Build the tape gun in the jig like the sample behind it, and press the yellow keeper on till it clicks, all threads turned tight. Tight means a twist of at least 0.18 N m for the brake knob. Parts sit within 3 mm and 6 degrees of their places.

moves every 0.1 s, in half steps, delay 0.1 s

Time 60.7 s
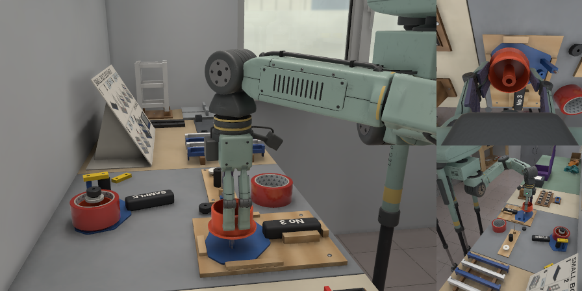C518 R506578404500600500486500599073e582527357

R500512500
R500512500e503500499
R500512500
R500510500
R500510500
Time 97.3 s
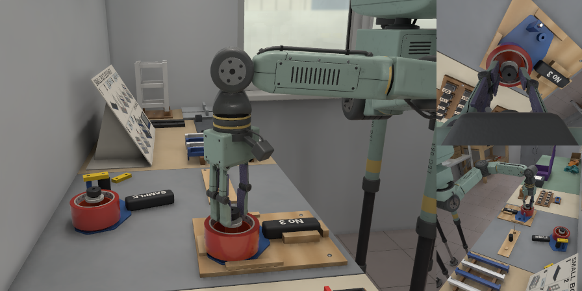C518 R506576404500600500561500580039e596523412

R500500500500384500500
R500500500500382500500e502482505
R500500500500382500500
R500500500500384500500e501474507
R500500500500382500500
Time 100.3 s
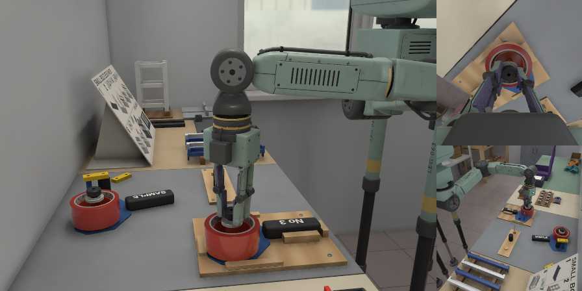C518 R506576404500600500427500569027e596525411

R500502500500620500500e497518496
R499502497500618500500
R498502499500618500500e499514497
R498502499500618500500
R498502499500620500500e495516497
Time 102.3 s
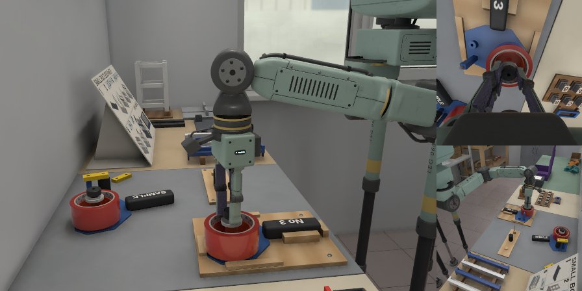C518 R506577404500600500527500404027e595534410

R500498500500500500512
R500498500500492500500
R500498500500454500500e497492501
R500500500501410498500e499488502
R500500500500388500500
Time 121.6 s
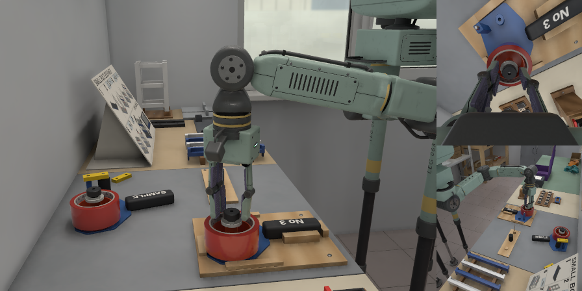C518 R506573405500600500596500472035e595530410

R498464572500416500500e498462508
R496478597500410500500e498466508
R497488608500404500500e492464509
R496494613503400499500e487462511
R496496610503400499500e483458514
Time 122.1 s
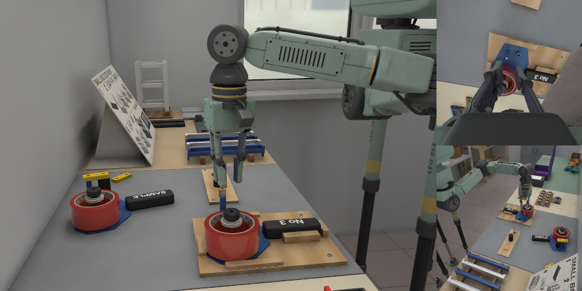C518 R505567428500600499587501549024e593520412

R496496613503398499500e477456517
R496496613500402500500e471458518
R496494610502406501500e461480512
R496496605502410501500e453500506
R498506577503418499500e462510502
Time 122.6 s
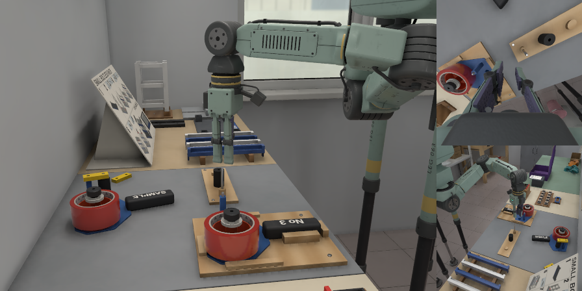C518 R504566457500600499521501598024e585513416

R497516551503428499500
R499520522502456501500
R500516509500482500500
hold
R498502499
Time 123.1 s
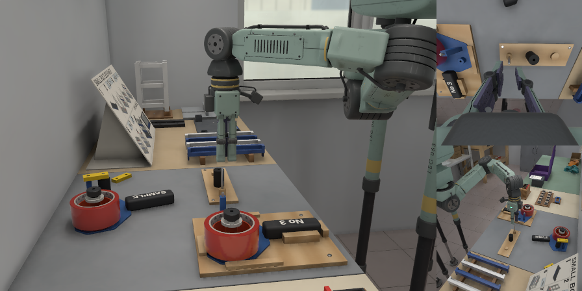C518 R504569464500600500487500599024e581513417

hold
hold
hold
R501516498
R499532497502500501500
R498542499
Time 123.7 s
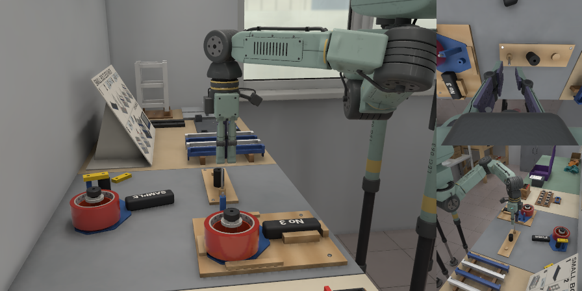C518 R504572463500600500487500599024e581515416

R500540500
R502536501
R500528500
hold
R500504500
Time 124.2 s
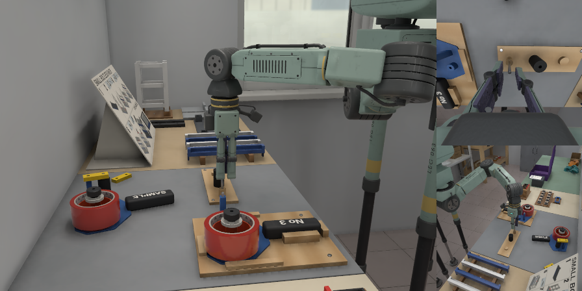C518 R504580463500600501487499599024e581519415

R500500500
R500500500500500500476
hold
hold
hold
hold
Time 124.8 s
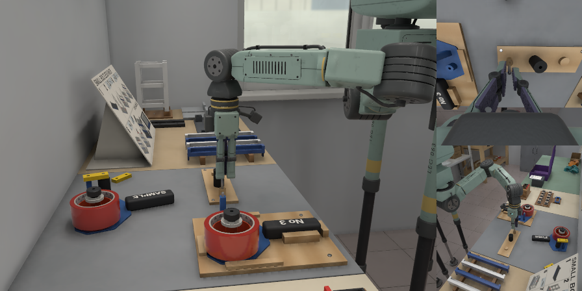C518 R504580463500600501487499599005e581519415

hold
hold
hold
hold
hold
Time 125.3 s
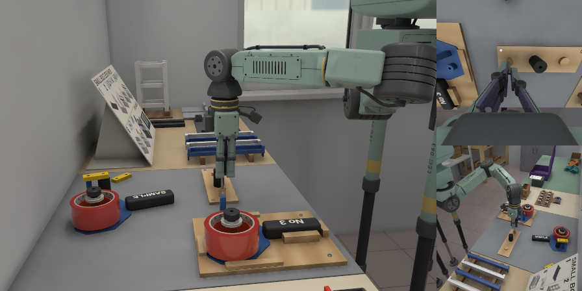C518 R504580463500600501487499599004e581519415

hold
hold
R500480500e504482505
R500456500
R501436498
R503432490
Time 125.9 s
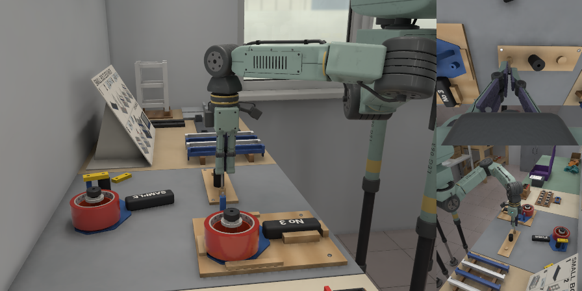C518 R504575463500600501487499599004e582515416

R509450459
R518472427e545500493
R522496403e560512488
R526510393498502499500e561520486
R526518393e555526487
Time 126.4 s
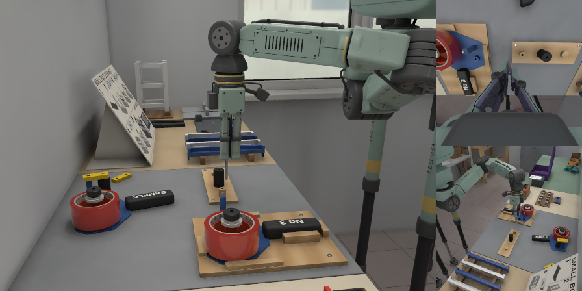C518 R508566444500600501487499599004e593516414

R523518401e549524491
R517522425e533520494
R511528451e522518494
R505526480
R502520492
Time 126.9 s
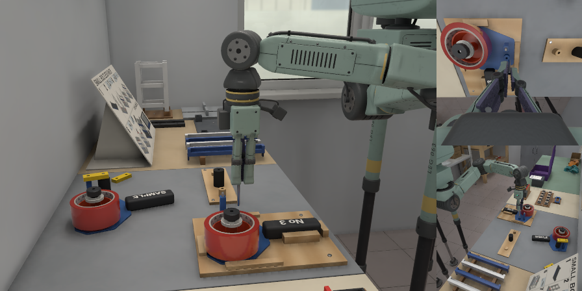C518 R512572428500600500488500599004e601521412

hold
hold
R499500502
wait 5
R500502500
R500506500
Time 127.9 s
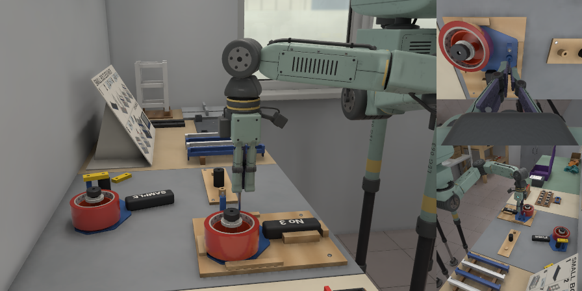C518 R512574428500600500488500599004e601522412

R500508500
R500510500
R500510500
R500510500
R500510500
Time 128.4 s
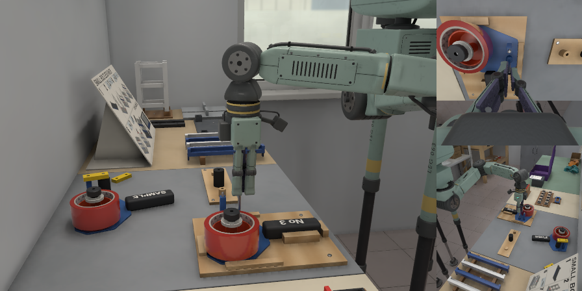C518 R512576428500600500488500599004e601523411

R500510500
R500508500
R500508500
R500510500
R500508500
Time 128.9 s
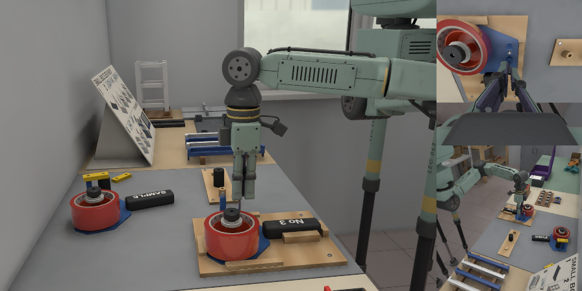C518 R512579428500600500488500599004e601525411

R500504500
hold
hold
R500500500500500500512
hold
hold
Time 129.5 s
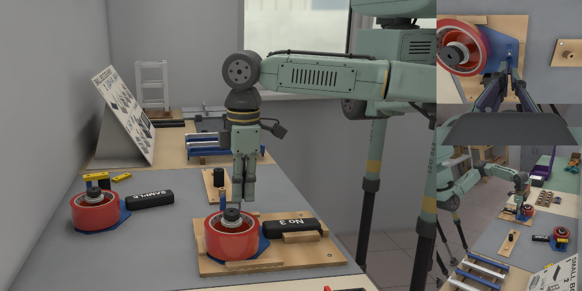C518 R512579428500600500488500599013e601525411

hold
hold
hold
hold
hold
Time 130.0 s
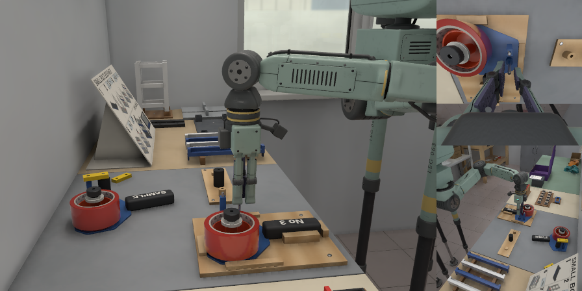C518 R512579428500600500488500599018e601525411

hold
hold
hold
R500480500
R500462504500500500526e499476506
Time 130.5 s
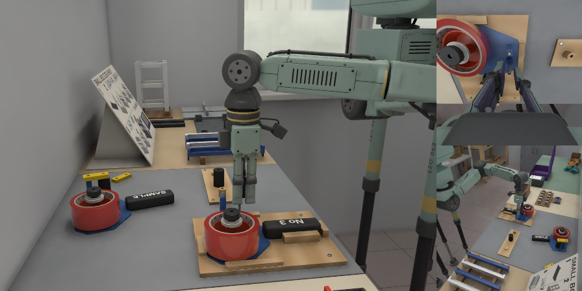C518 R512579428500600500488500599018e601524411

R494450524e491468509
R489452549e479468509
R482468577e466474508
R478490593e455480507
R475506603e445486508
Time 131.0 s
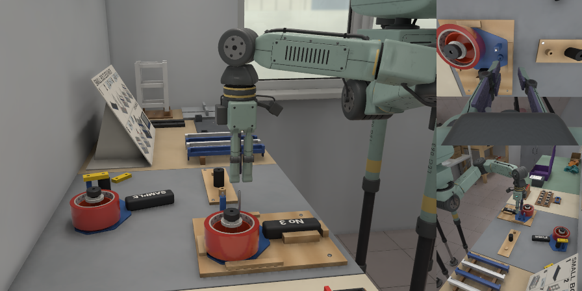C518 R509569442500600500488500599044e594517413

R476510604e441486511
R476510604e438486513
R476510601502498501500e436486517
R475510603e431494516
R479510594e424522513
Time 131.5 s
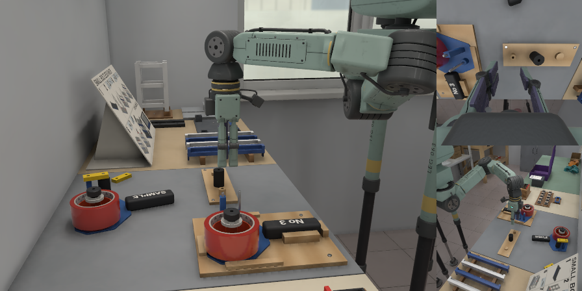C518 R503571469500600500487500599044e577514417

R483516571e438530509
R489524544e460524505
R496524519
R499516506
hold
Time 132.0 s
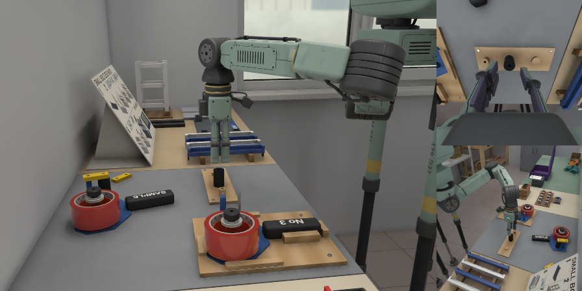C518 R500576479500600500487500599044e568518419

hold
hold
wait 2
R500514500
R501530498
R501540498
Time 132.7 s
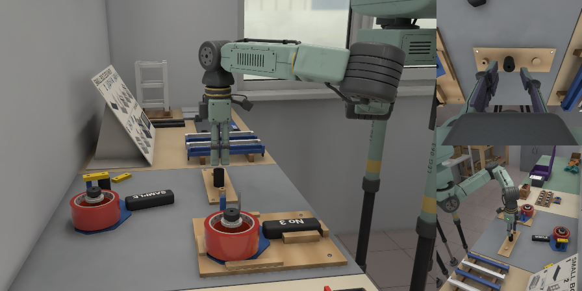C518 R500578479500600500487500599044e567520418

R500540500
R502534501
R500526500
R500514500
hold
